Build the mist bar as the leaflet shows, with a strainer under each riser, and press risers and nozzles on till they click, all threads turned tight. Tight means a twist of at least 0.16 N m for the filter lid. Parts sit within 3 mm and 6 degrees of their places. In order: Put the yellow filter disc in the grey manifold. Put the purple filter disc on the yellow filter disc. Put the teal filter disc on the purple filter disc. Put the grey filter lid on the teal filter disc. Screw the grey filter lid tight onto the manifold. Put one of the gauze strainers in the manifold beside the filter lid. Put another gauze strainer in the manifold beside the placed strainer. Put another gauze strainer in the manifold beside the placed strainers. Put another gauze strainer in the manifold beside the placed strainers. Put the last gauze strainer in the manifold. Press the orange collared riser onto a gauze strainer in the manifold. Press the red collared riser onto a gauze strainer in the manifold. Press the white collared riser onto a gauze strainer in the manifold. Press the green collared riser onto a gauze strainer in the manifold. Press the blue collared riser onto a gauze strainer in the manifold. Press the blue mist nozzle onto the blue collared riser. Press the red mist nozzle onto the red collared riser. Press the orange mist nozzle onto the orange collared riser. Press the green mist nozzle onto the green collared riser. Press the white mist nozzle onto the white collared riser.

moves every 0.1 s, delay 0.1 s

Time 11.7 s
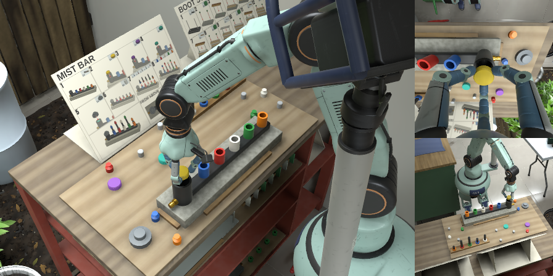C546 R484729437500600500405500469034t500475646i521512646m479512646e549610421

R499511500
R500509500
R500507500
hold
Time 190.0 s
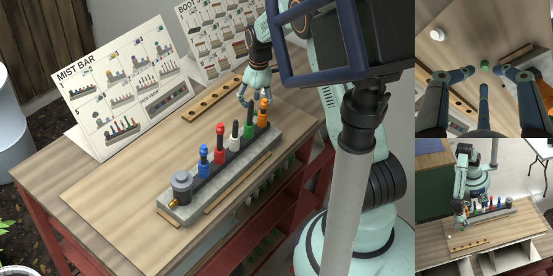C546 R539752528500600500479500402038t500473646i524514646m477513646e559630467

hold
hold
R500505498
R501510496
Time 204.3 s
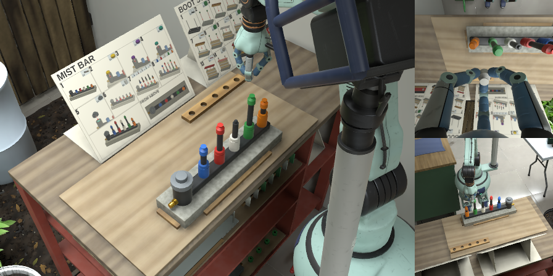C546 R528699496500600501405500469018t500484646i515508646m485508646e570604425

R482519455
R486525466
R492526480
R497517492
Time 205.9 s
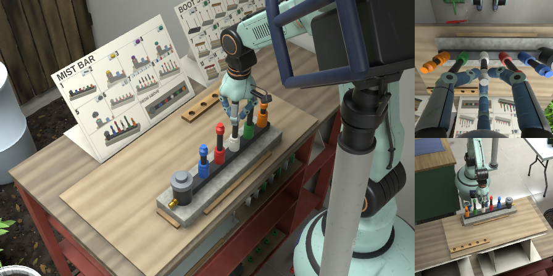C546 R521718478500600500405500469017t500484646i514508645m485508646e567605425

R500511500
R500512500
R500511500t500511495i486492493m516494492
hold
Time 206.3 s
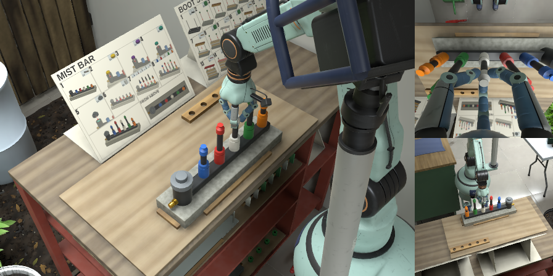C546 R521721478499600500405500469016t500484646i514508645m486506645e566605426

Ri485491493m515493493
hold
R500506500
R500501500
R500497500
hold
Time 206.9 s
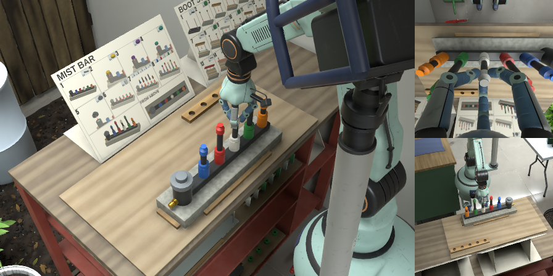C546 R521720478500600500405500469016t500484646i515508646m486507645e566605426

R500498500
hold
hold
R500500500
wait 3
Rt500510495i486493492m513494493
Rt500504498i494497497m506497497
Rt500499500i501500500m499500500
Rt500497500i502501500m498501500
Rt500496500i504502500m496502500
Rt500494500i505503500m495504500
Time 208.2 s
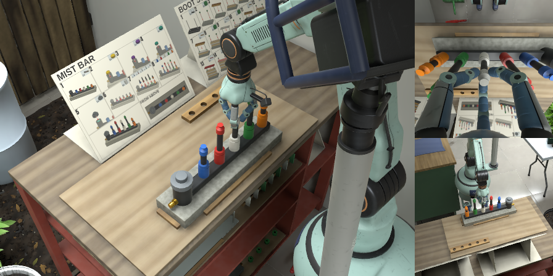C546 R521720478500600500405500469021t500481646i517509646m484508646e566605426

hold
Rm497503501
R500499500i501501500
R500490500
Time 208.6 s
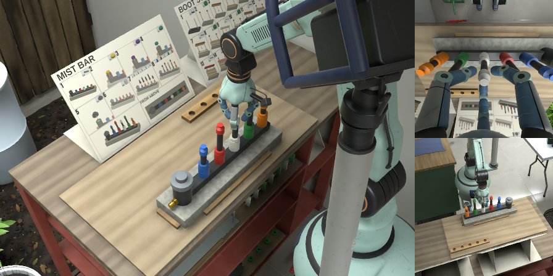C546 R521720478500600500405500469032t500476646i521512646m479511646e567605425

R500478500t500496500i503502500m497503500
R500466500t500491500i507505500m493505500
R500459500
R500456500i505503500m495503500
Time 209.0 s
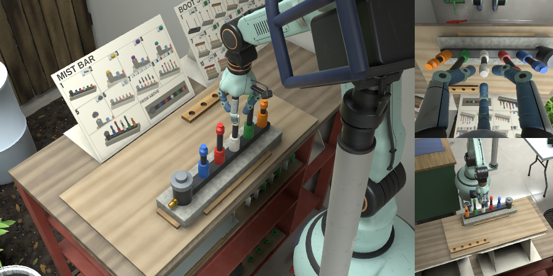C546 R520709478499600500405500469043t500470646i525514646m475515647e571603420

R500456500
R500462500
R500470500
R500483500
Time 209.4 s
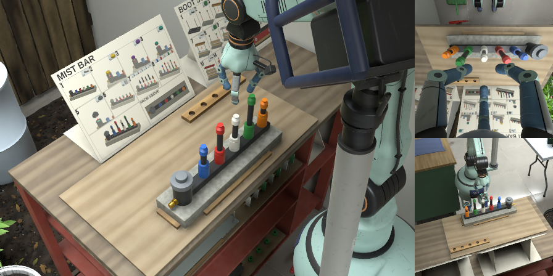C546 R521691478499600501405500469050t500467646i528516646m472517647e576602415

R500494500
hold
hold
hold
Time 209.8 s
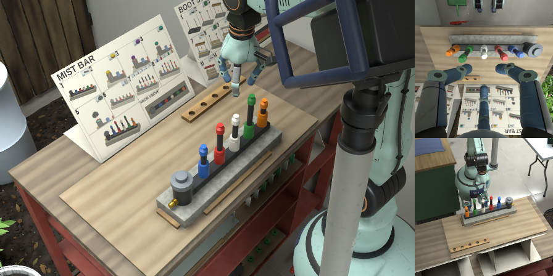C546 R520688478500600500405500469050t500467646i528516646m472517647e576602415

hold
hold
hold
hold
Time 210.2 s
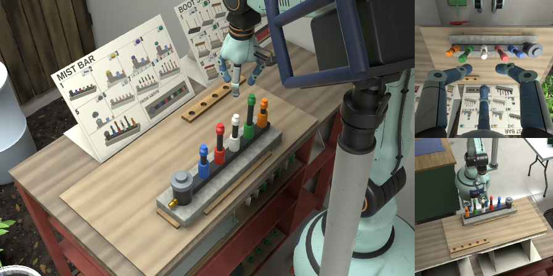C546 R520688478500600500405500469050t500467646i528516646m472517647e576602415

hold
hold
hold
hold
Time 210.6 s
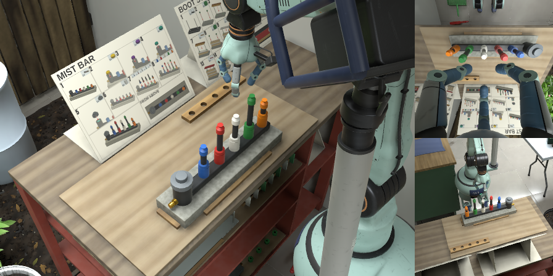C546 R520688478500600500405500469050t500467646i528516646m472517647e576602415

done
